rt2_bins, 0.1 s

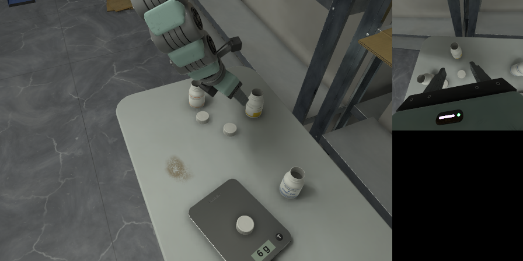R 611 -308 174, 44 36 -82, 63 -77 0, 70. Base. Camera 479 -906 759, 3 63 -78, 100 -6 0

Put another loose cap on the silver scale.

0 128 128 126 128 128 128 93 128 128 128
